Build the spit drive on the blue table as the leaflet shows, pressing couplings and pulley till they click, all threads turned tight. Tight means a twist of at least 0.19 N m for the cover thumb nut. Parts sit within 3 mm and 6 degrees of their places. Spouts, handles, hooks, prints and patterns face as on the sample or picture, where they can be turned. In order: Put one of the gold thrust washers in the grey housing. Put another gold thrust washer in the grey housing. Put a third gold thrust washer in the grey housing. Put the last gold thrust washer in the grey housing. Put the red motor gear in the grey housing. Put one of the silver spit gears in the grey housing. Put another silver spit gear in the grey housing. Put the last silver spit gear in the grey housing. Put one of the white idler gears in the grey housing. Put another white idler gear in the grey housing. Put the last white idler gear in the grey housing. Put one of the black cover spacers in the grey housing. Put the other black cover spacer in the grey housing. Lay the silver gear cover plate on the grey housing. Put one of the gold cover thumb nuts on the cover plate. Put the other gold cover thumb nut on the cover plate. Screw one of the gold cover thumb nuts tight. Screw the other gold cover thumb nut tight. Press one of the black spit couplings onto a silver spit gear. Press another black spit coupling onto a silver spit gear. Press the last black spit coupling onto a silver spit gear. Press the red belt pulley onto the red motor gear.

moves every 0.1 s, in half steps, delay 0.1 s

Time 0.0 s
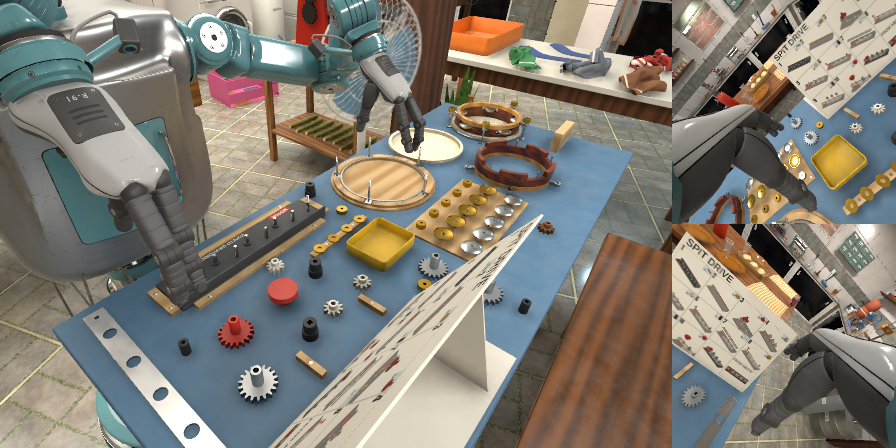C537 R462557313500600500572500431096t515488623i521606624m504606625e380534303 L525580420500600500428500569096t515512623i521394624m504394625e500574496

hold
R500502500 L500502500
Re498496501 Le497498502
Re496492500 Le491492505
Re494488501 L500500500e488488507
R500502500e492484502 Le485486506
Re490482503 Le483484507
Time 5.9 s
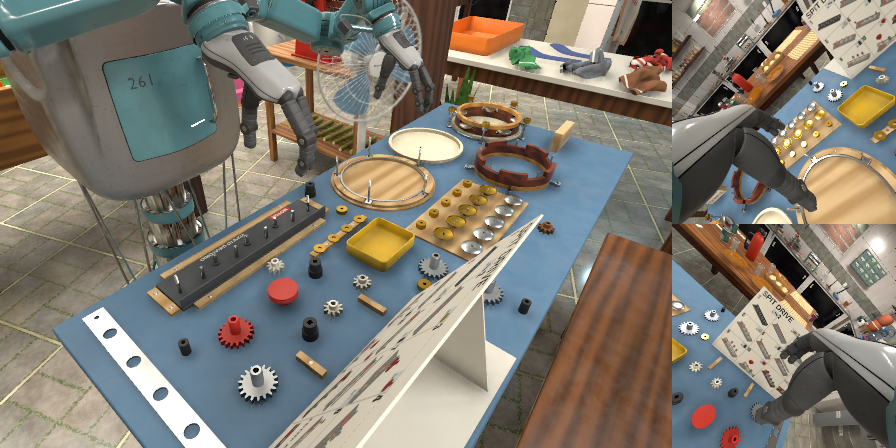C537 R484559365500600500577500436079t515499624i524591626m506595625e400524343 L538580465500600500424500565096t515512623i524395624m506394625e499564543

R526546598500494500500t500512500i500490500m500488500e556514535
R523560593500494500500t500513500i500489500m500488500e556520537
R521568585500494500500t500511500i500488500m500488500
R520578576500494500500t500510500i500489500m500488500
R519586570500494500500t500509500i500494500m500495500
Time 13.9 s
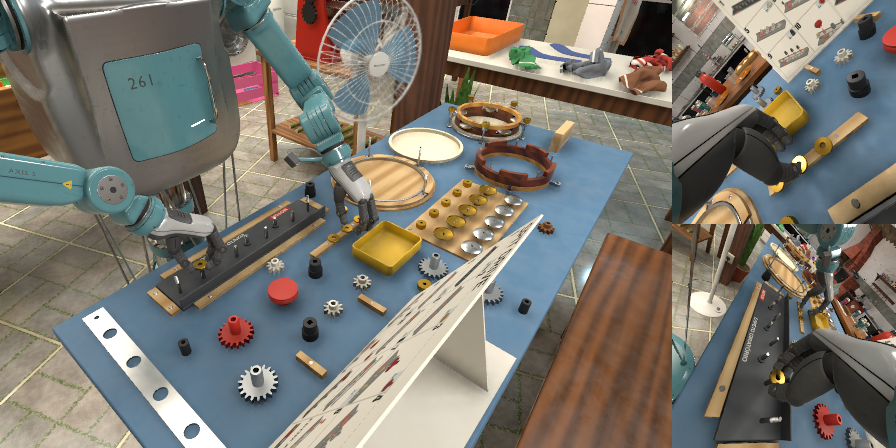C537 R440628385500600500590500544017t515531624i524563626m507561625e372540335 L512632421500600500424500565029t515475624i523431625m506431625e488592510

L491494508
L492494507
L491494505m499500500
L492496507
L492496507
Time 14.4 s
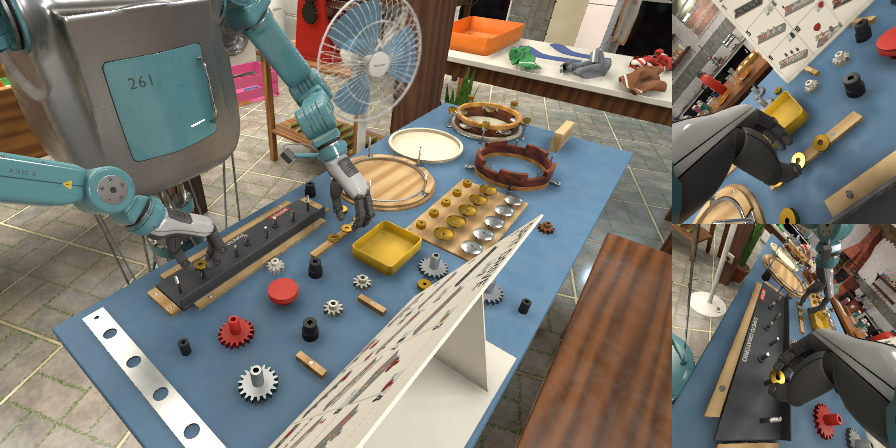C537 R440628385500600500590500544017t515531624i524563626m507561625e372540335 L510630423500600500424500565029t515475624i523431625m507431625e488592512

hold
L498498501
hold
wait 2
L500502500
R500502500 L500506500
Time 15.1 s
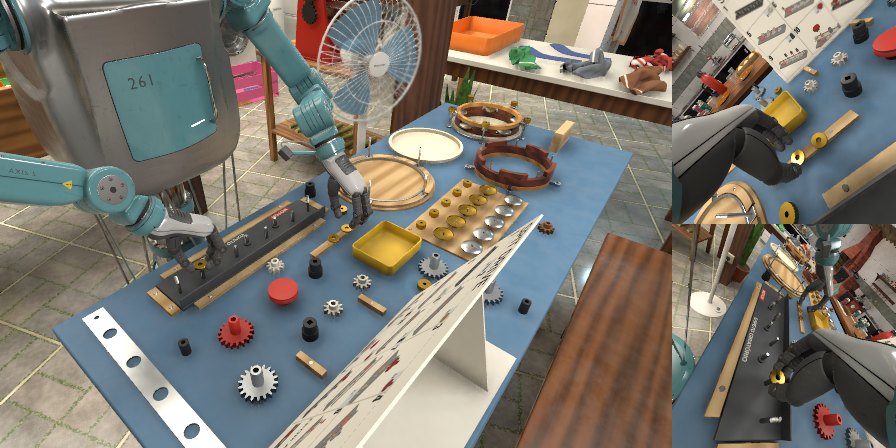C537 R440628385500600500590500544017t515531624i524563626m507561625e372540335 L509630424500600500424500565029t515475624i523431625m506431625e487592512

R500504500 L499510498e503498501
R500506500 L499510498
R500508500 L500510500
R500510500 L500510500
R500508500 L500510500
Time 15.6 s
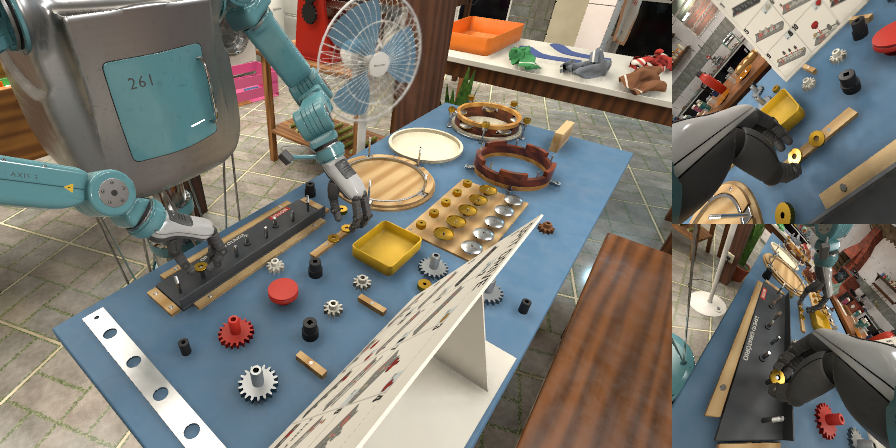C537 R440630385500600500590500544017t515531624i524563626m507561625e372541336 L509632424500600500424500565029t515475624i523431625m506431625e487592513

R500508500 L500510500
R500508500 L500510500
R500510500 L499510498
R500510500 L499508498t500494500i500504500m500505500
R500508500 L500506500
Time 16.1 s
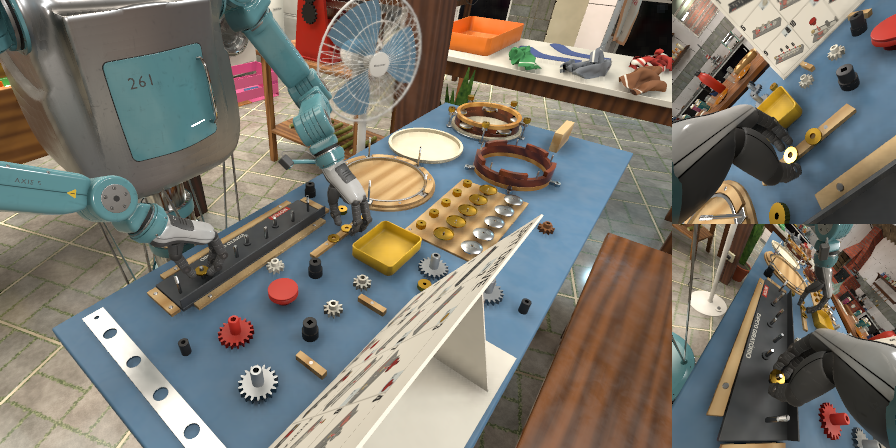C537 R440632385500600500590500544017t515531624i524563626m507561625e373543336 L509635423500600500424500565028t515474625i523432625m506432625e487593513

R500508500t504515496i498489497m499496499 L500504500i500505500m500505500
R501508502 Lt500495500i500505500m500505500
R500508500t502508498i499494498m500498499 Lt500501500i500505500m500499500
R500504500500502500500t499500500i500499500m501500500 Lt501496498i500501499m500501499
Rt499499500i500501500m501501500 Lt501489497i500502499m500504498
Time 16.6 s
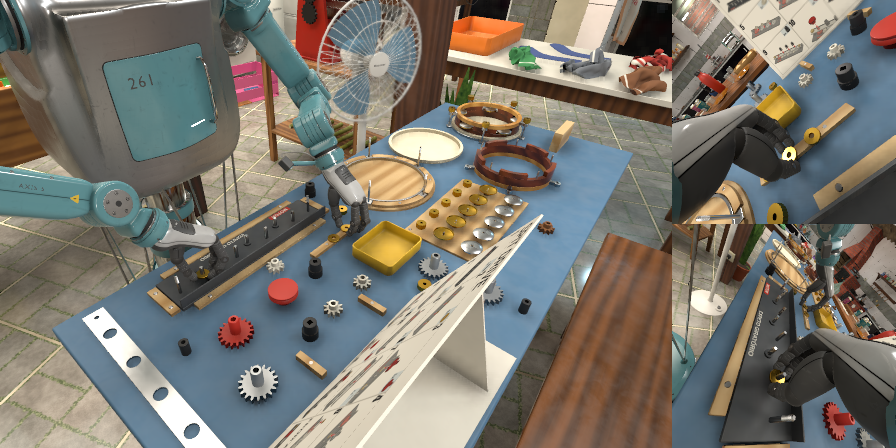C537 R440634385500600500590500544018t516530624i525564626m506561625e373545336 L509635423500600500424500565020t515471625i524437625m506435625e486593513

Rt499499500i500502500m500502500 Lt502485496i499503499m500507498
Rt500499500i500502500m500503500 Lt501489497m500506498
Rt500498500i500503500m500503500 Lt500491498i499504499
Rt500497500
Rt500499500i500503500
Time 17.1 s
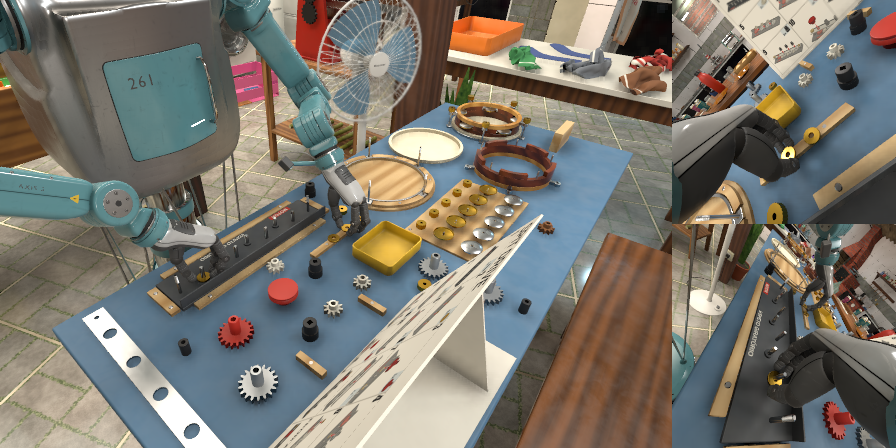C537 R440634385500600500590500543024t515527625i525567626m507565625e373545336 L509635423500600500424500565017t515468624i523437625m506435625e486593513

hold
R500498500i500502499 L500498500
R500484500i500500499 L498488501500504500500
R500468500500502500500t500498500i500501500m500502500 L497474499500508500500
R502448496500508500500m500503500 L485458495500518500500
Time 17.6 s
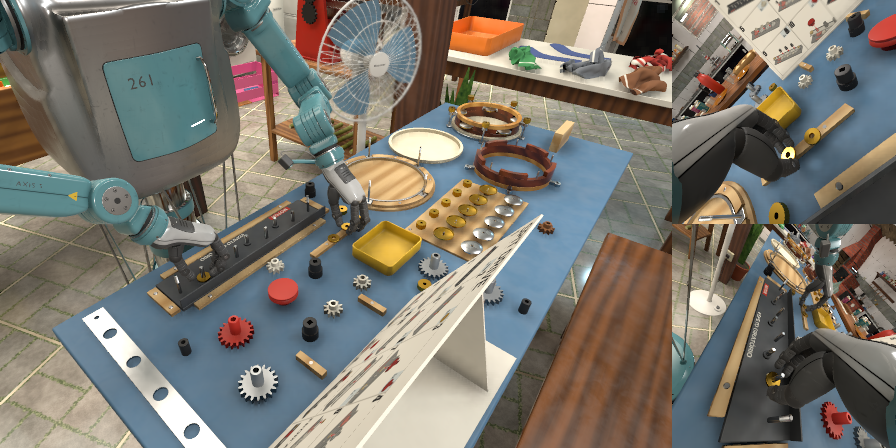C537 R440631385500600500590500543026t515527625i525569625m507566625e372543336 L509633423500600500426500567017t515468624i523437625m506435625e487592513

R508434491500518500500i499500500 L472450488500528500500
R521436476501528502500 L456454484500534500500
R533446461501532502500 L444464479500536500500
R535458444500534500500e495476498 L435474475500536500500
R530470435500536500500e492478498 L431478472501536502500
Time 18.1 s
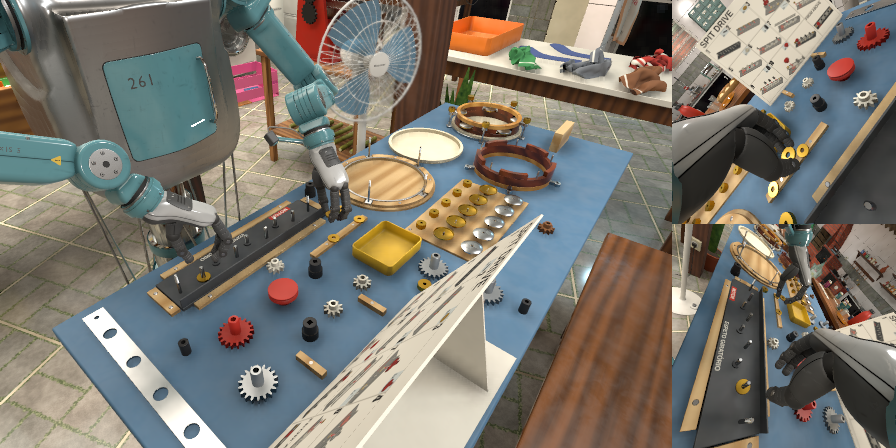C537 R446616377500600500598500520029t515525625i524569625m507568625e369535335 L497622419501600500449500586017t515468624i523437625m506435625e491590511

R518482439500532500500 L430482473501536502500
R510490448500526500500 L432486474500536500500
R504498463499516498500 L430488473500538500500
R503502477499510498500 L430490473498538501500
R501504490 L431494472498536501500
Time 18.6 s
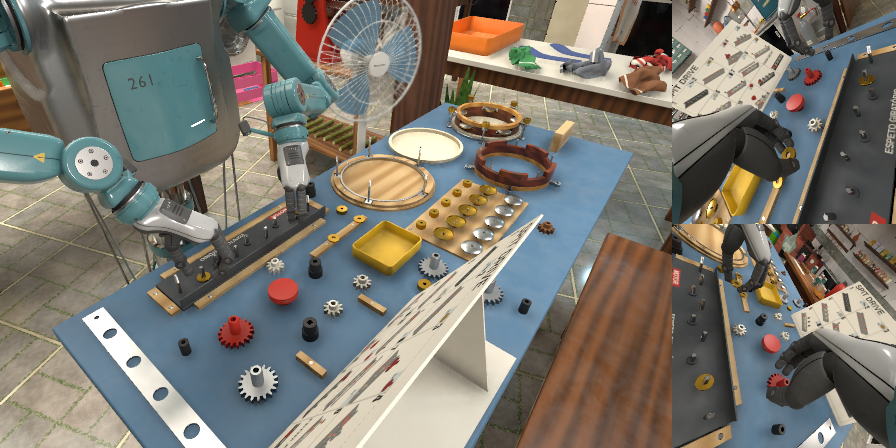C537 R449613366500600500600500500029t515525625i524569625m507568625e366534335 L478619412500600500480500598017t515468624i523437625m506435625e491591503

R501504497 L431496472501536502500
L430498473501536502500
L430500473500536500500
L431508472500536500500
L435518475500536500500
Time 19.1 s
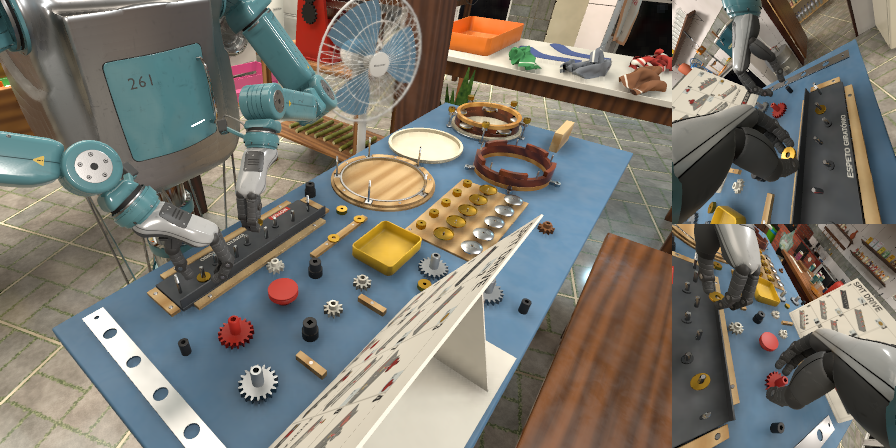C537 R449614365500600500600500499029t515525625i524569625m507568625e366535335 L462618405500600500510500600017t515468624i523437625m506435625e490591495

L452530481498530501500
L472538491498524501500
L486534496t499491497e502498499
L497524499501504502500e501498502
L502514499
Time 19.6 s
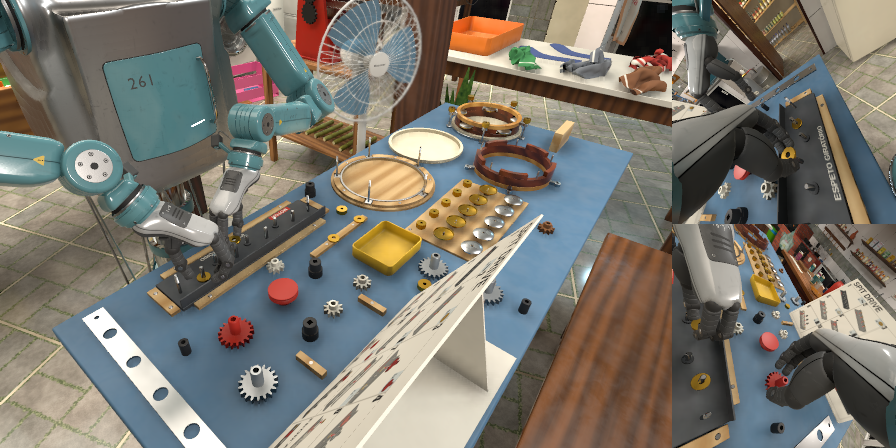C537 R449614365500600500600500499029t515525625i524569625m507568625e366535335 L452626402500600500530500595017t515468624i523437625m506435625e488592490

L500506500500500500500i500503499
hold
hold
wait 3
L500502500
hold
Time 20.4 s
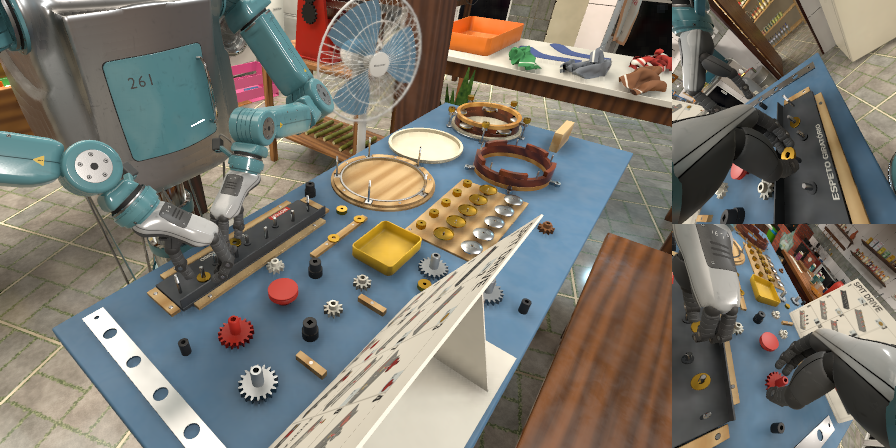C537 R449614365500600500600500499029t515525625i524569625m507568625e366535335 L452627402500600500530500595017t514469624i524437625m506435625e488592490

L502504499
L502506499
L500508500
L500510500
L500510500t501491497m500507497
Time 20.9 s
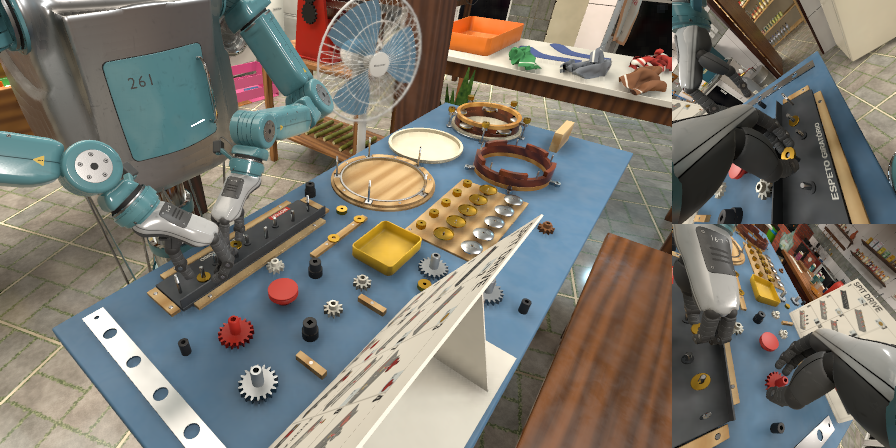C537 R449614365500600500600500499029t515525625i524569625m507568625e366535335 L453629402500600500530500595017t514469624i524437625m506435625e487592490

L500510500
L500508500
L500508500
L500510500
L500510500
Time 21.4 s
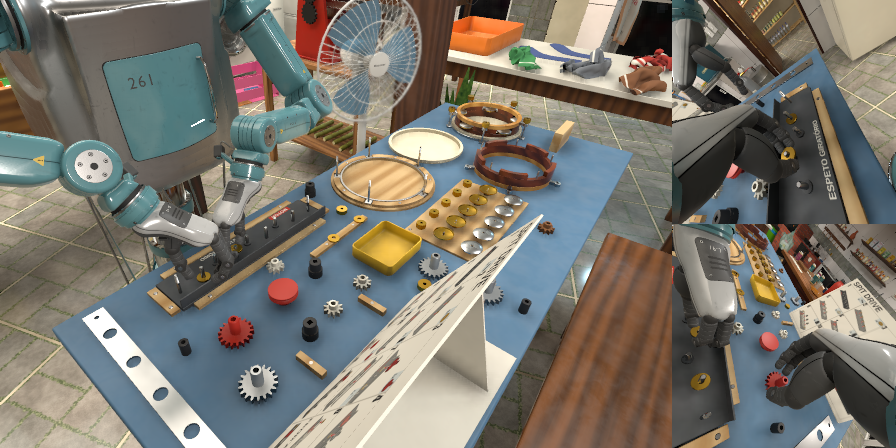C537 R449614365500600500600500499029t515525625i524569625m507568625e366535335 L453632401500600500530500595017t515469624i524437625m506435625e487593491

L500508500
L500508500
L498508501t500495499i500501500m500503499
L498504501500502500500t500499500i500500501m500501500
Lt500501500i500499500m500499500
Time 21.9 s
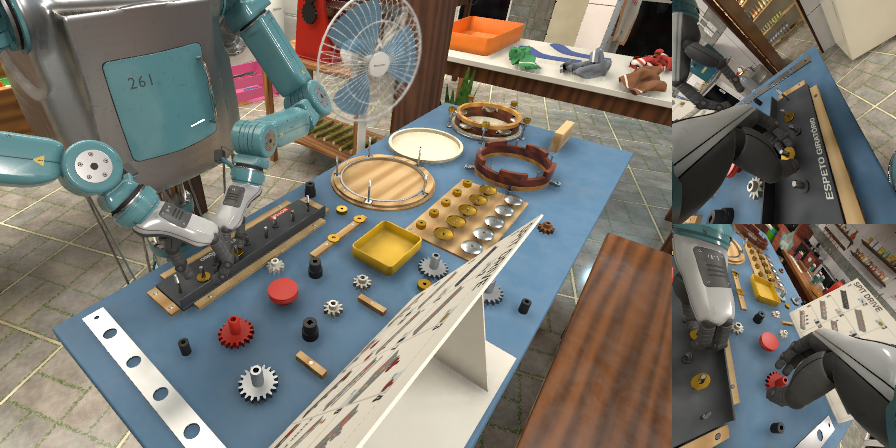C537 R449614365500600500600500499029t515525625i524569625m507568625e366535335 L452633401500600500531500595019t515469624i524437625m507435625e486593491

Lt500502500i500498500m500499500
Lm500498500
hold
hold
Lt500502500i500499500m500501500
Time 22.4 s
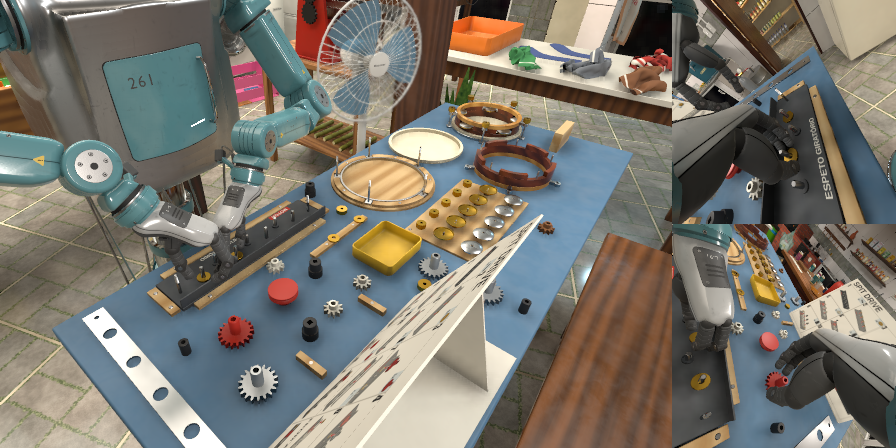C537 R449614365500600500600500499029t515525625i524569625m507568625e366535335 L452633402500600500531500595023t515472624i524435625m507432625e486593491

Li500498500m500501500
L502496499
L502482499
R503500501500502500500 L503464501500498500500t501502501i500498500m500498500
R510496510500504500500 L511440507500490500500
R525494523500506500500 L524422518500480500500
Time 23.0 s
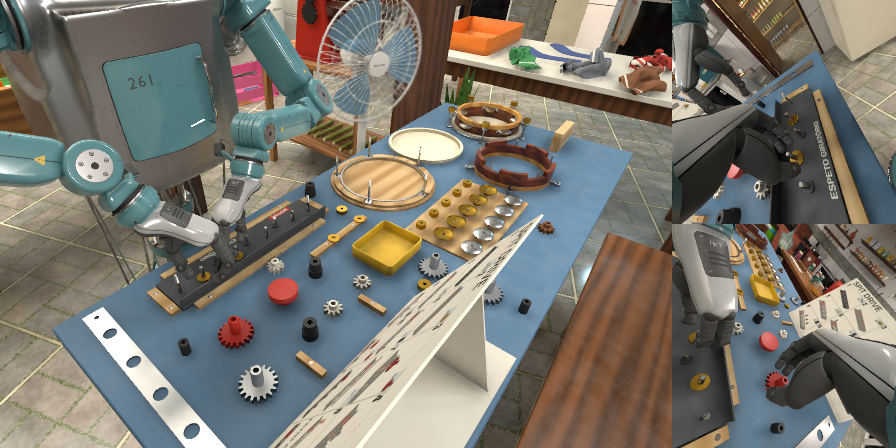C537 R450614366500600500600500498029t515525625i524569625m507568625e367535335 L453626402500600500528500596027t515474625i524432625m507432625e488592490

R545494543500512500500 L549426534500472500500t500501500
R561496559500516500500 L571440547500466500500
R574498569500520500500e606524520 L583456556500464500500
R578500573500520500500e614522530 L587466561500464500500
R579500575500520500500e613524541 L588474562500464500500
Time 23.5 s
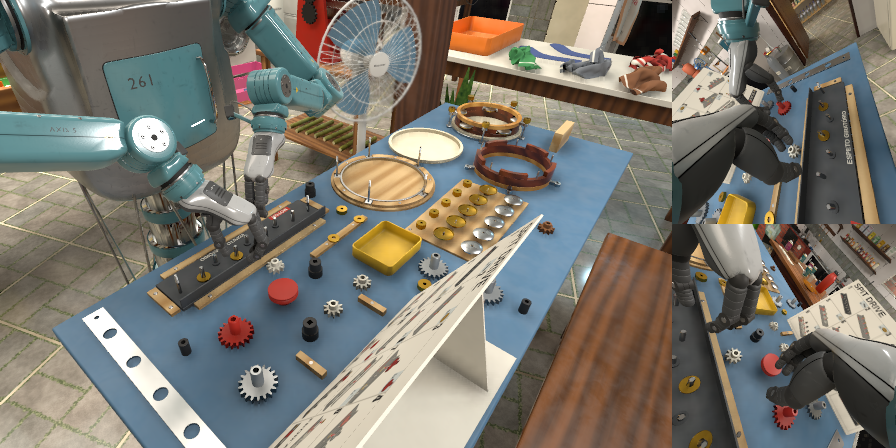C537 R464613379500600500599500485029t515525625i524569625m507568625e383539337 L469612413500600499502501600029t515475625i524431625m507431625e494588499

R576500574500522500500e608526552 L590478561502464499500
R576502574499522498500e604524561 L590482561503464501500
R576506574499520498500e597524569 L590484561500464500500
R578508573500520500500e590526578 L591486563500464500500
R576512574500520500500e582526584 L591486563500464500500
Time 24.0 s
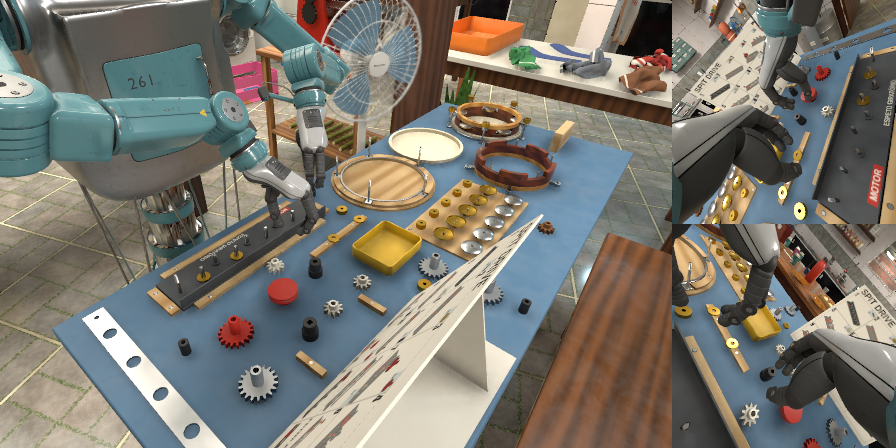C537 R486614400499600500594501465029t515525625i524569625m507568625e416547355 L495606431500600500466500594029t515475625i524431625m507431625e499579523

R574522573499520498500e575530591 L591488563502466499500
R570532566499520498500e559544595 L590492561502466499500
R550546547499518498500e530564582 L580494556500468500500
R529554527499514498500e507570561 L565496546500474500500
R510546510e494556533 L545498530500482500500
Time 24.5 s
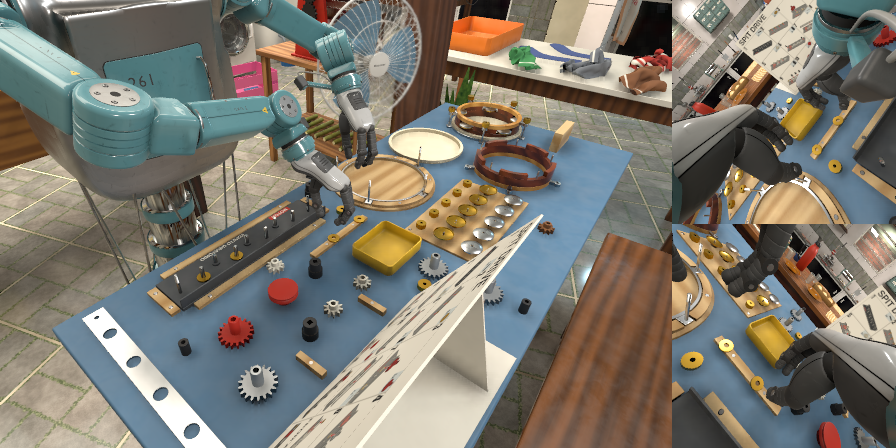C537 R501623415499600500586500449029t515525625i524569625m507568625e428559377 L517604446499600500441500581029t515475625i524431625m507431625e500568538

R504530502e490536515 L528498516500490500500
R502516499e490522506 L515500510501494497500
R500508500e492516502
L501500502
R499502498 L500500500500500500500
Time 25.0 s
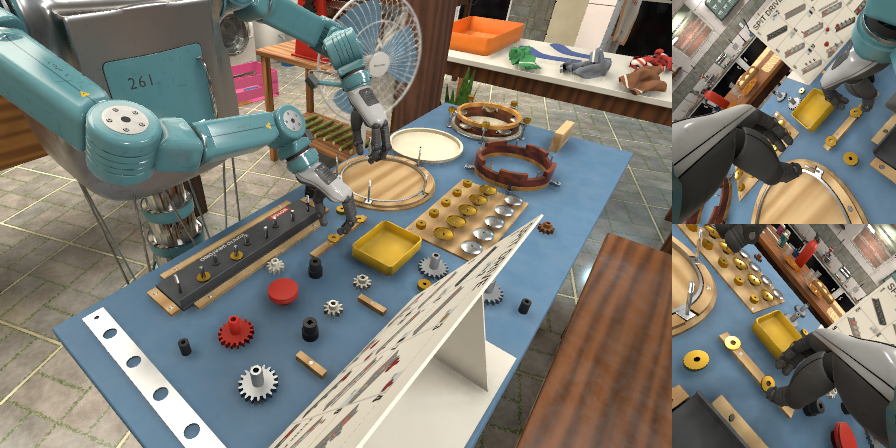C537 R502628415500600500586500449029t515525625i524569625m507568625e426566380 L521604449500600500437500577029t515475625i524431625m507431625e500566540

hold
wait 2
R500508500
R500514500e492516507
R500520500e490524510
R499520498e490524510
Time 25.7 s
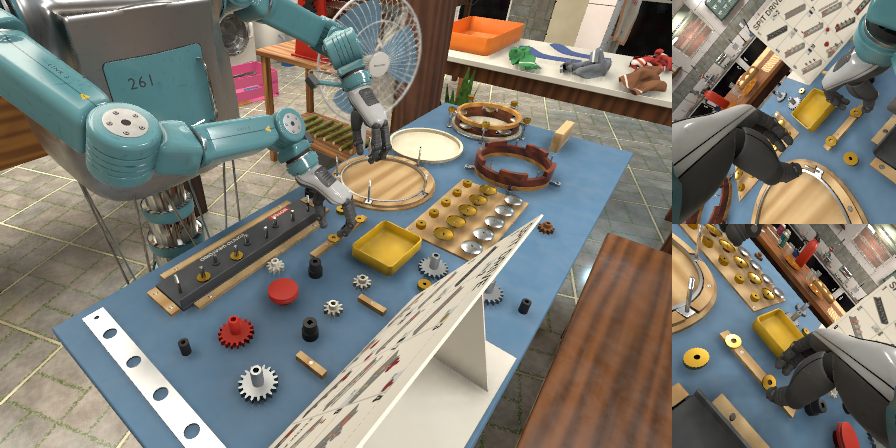C537 R502630415500600500586500449029t515525625i524569625m507568625e425568381 L521604449500600500437500577029t515475625i524431625m507431625e500566540

R500522500e492522509
R500522500t500504500i500497500m500497500e492520509
R502518499t500506500i500495500m500495500
R500512500t500506500
R500506500t500505500i500495500m500495500
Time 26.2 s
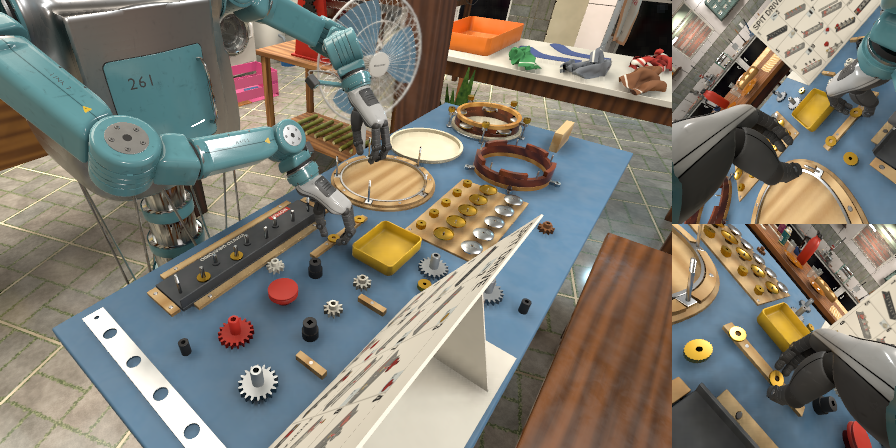C537 R502635415500600500586500449022t515529625i524565625m507565625e423572383 L521604449500600500437500577029t515475625i524431625m507431625e500566540

Rt500500499i501500500m500495500
Rt501506498i500497499m499498499
Rt501513496i499495498m499497498
Rt501515496i499494498m499496498
hold
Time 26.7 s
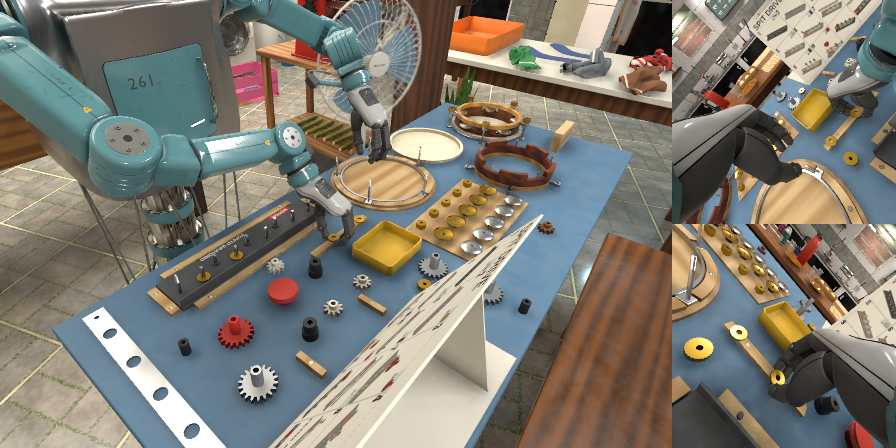C537 R502635415500600500586500449017t515531624i524564625m506563625e423572383 L521604449500600500437500577029t515475625i524431625m507431625e500566540

Ri499493498m500495498
Ri498492498
hold
Rt502513496
Rt502514496
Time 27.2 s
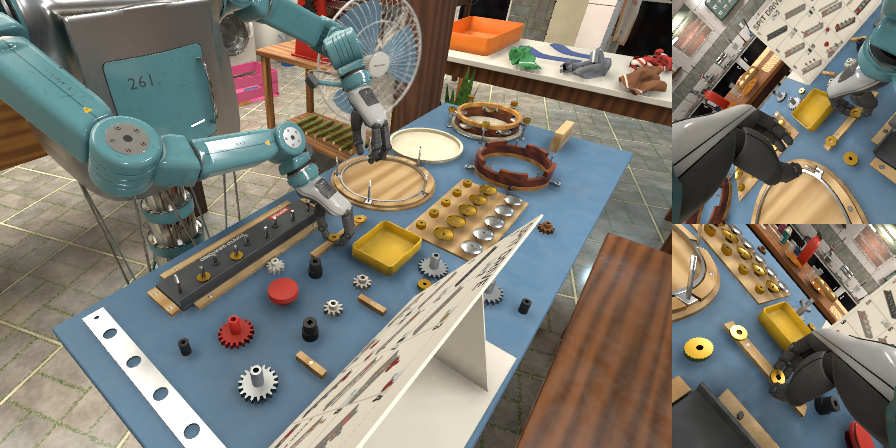C537 R502635415500600500586500449017t514532624i524564625m506562625e423572383 L521604449500600500437500577029t515475625i524431625m507431625e500566540

hold
Ri499491498m500494498
R500494500500498500500
R500482500500494500500
R495468498500486500500 L498502492
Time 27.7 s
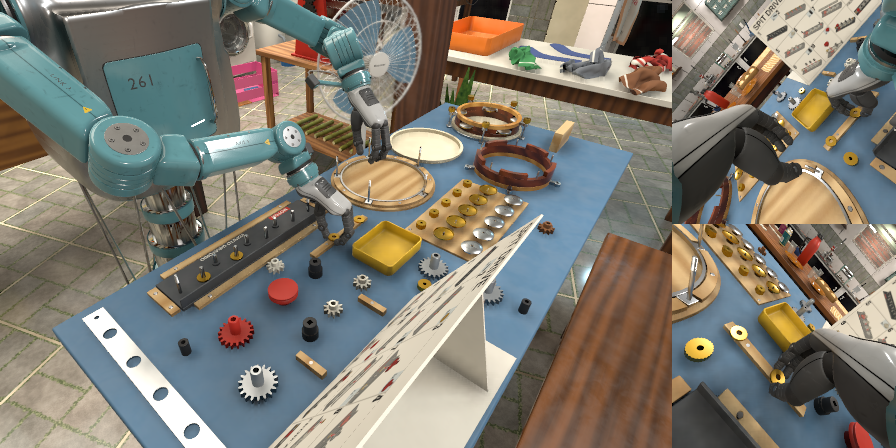C537 R502634415500600500587500451017t515532624i524564626m506562625e423572382 L521604449500600500437500577029t515475625i524431625m507431625e500566540

R486456499500474500500 L495504480
R472454500501466502500 L490516462
R459458500501462502500 L485532442
R448468502500460500500e467478438 L482554436
R444476502500460500500e465478439 L484572443
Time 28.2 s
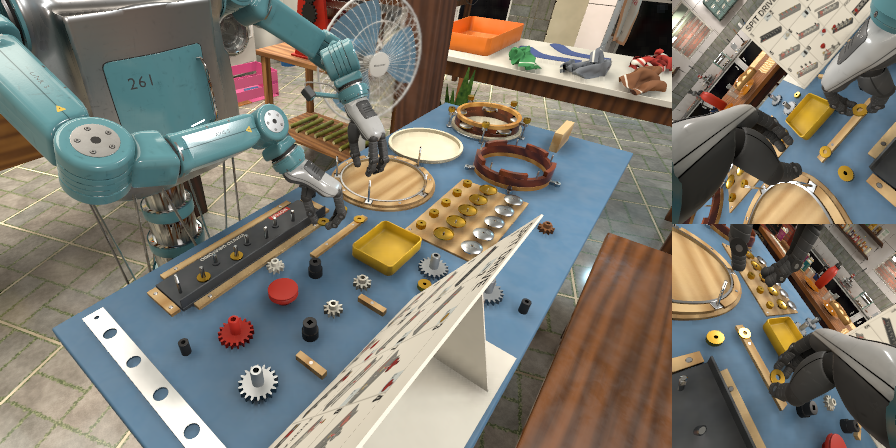C537 R493623415500600499598499479017t515532624i524564626m506562625e418567368 L518611438500600500437500577029t515475625i524431625m507431625e499576529

R441482501501460502500e464480445 L489578460500500500500
R441484501501460502500e462480450 L494572481
R439486502501460502500 L499554494
R437492503501460502500 L499536498
R439498502500460500500 L500520500
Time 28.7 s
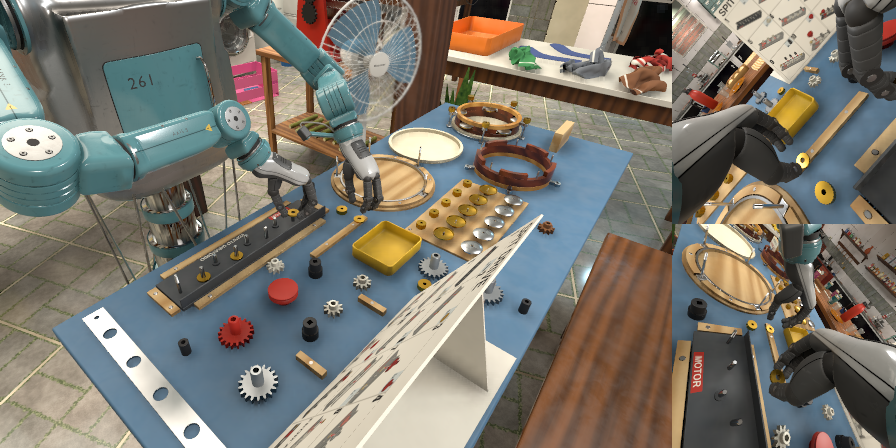C537 R477619416500600500599500515017t515532624i524564626m506562625e407562355 L516627432500600500437500577029t515475625i524431625m507431625e494584524

R440504500500462500500 L500510500
R447516500501464502500 L500504500
R463528500501468502500
R480534502500478500500
R491530500500490500500e498504501
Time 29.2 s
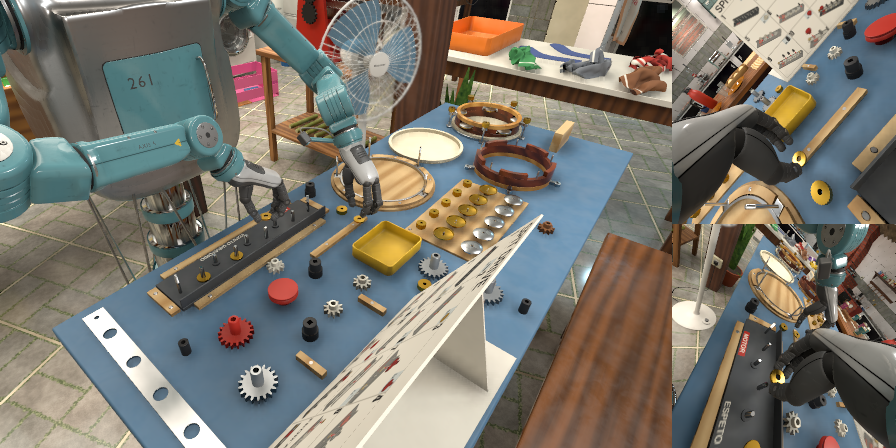C537 R466624416500600500590500543017t515532624i524564626m506562625e400560349 L516628432500600500437500577029t515475625i524431625m507431625e494584524

R497522499
R502512499501500502500
hold
hold
hold
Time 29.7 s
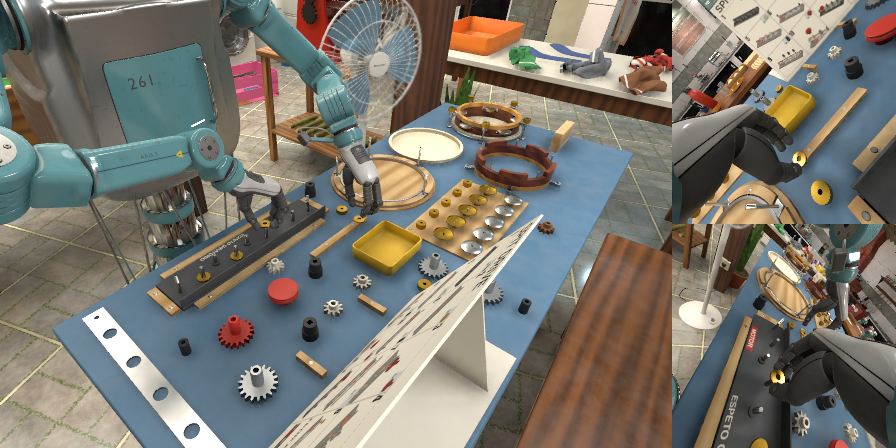C537 R466627416500600500590500545017t515532624i524564626m506562625e400561349 L516628432500600500437500577029t515475625i524431625m507431625e494584524

R500500500i498491497m500495498
hold
hold
R500502500
R501504497
hold
